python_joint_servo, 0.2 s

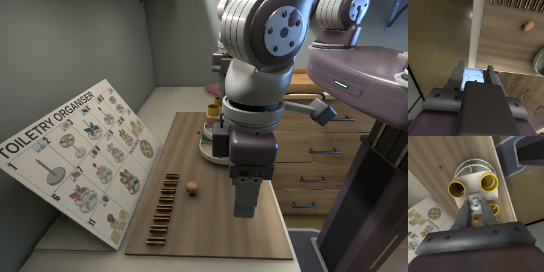R joints -19 25 18 112 1 24 -55, 390 -75 226, 0 1 -100, -96 30 0, 26. L joints 20 21 31 102 0 25 -23, 392 308 210, 0 0 -100, -5 -100 0, 51. Torso joints 875. Base. Camera 437 529 449, 5 -85 -52, -100 -4 -2
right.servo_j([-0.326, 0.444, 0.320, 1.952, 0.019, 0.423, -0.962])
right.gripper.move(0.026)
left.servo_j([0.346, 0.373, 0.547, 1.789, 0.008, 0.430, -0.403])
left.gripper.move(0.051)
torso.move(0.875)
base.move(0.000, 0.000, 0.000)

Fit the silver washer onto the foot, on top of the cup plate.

right.servo_j([-0.325, 0.433, 0.315, 1.954, 0.018, 0.437, -0.962])
right.gripper.move(0.016)
left.servo_j([0.346, 0.349, 0.539, 1.795, 0.008, 0.455, -0.402])
torso.move(0.866)
